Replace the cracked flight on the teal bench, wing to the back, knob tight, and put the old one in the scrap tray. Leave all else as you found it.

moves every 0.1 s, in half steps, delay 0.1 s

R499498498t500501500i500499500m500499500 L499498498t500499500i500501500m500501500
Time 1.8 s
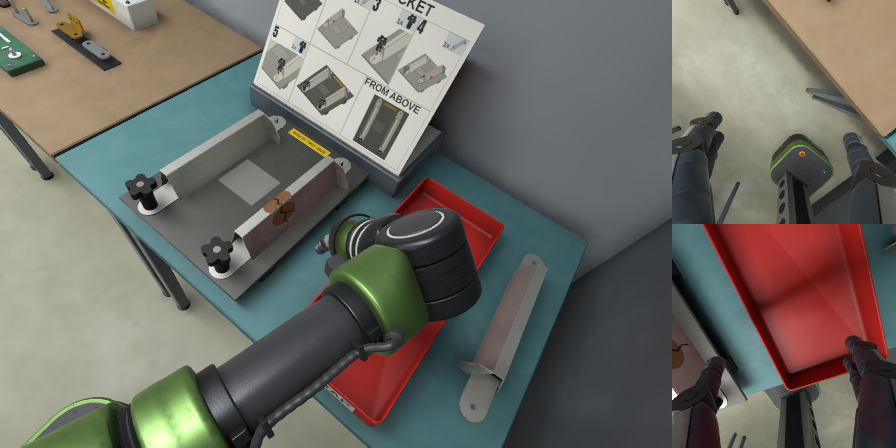C555 R521624306501600507556505417126t500425646i512574647m488574647e463560234 L310624393500599510600500504126t500575645i512426647m488426647e324559307

R501490496503500495500t500509500i500491500m500491500 L512494492502502499500t500491500i500509500m500509500
R501476491508498487500t500512500i500488500m500488500 L530490482504506499500t500488500i500512500m500512500
R509458476520496470500t500511500i500489500m500489500 L564482464507514496500t500489500i500511500m500511500
R519438456534492451500t500510499i500490499m500490499 L598472445511520494500t500489500i500511500m500511500
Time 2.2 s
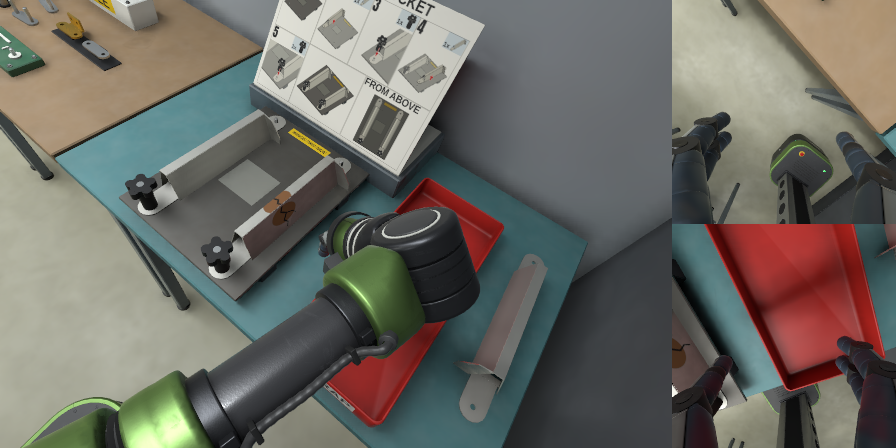C555 R521622306504600509556505417115t500433646i512565647m488565647e461560233 L312623393500599511600500503116t500567646i512434647m488434647e325560305

R531418433548490434500t500511500i500489500m500489500 L626464429512526492500t500489500i500511500m500511500
R538404416554488421500t500511500i500489500m500489500 L644462419514530491500t500489500i500511500m500511500
R538406418549490425500t500512500i500488500m500488500 L651464416516532491500t500489500i500511500m500511500
R533420432539492439500t500511500i500489500m500489500 L655472415515534489500t500489500i500511500m500511500
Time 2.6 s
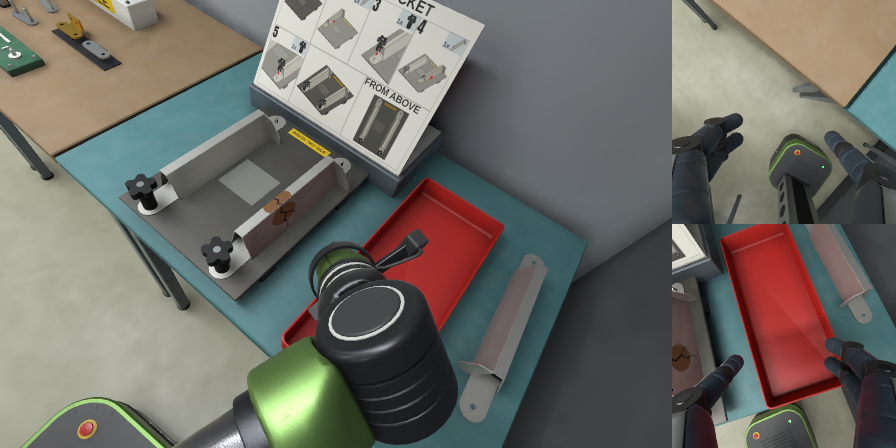C555 R527608296540585536563504422086t500448646i512551647m488551647e446567218 L334617381506598518599496487086t500552646i512449647m488449647e333565292

R522446459525494460500t500511500i500489500m500489500 L656480417515534489500t500489500i500511500m500511500
R512472479514498479500t500505500i500496500m500496500 L658486418515534489500t500496500i500503500m500503500
Rt500516498i500488499m500488499 L658486418515534489500t500485498i500512499m500512499
R501498497501500497500t500504500i500497500m500497500 L658482416515534489500t500496499i500503499m500503499
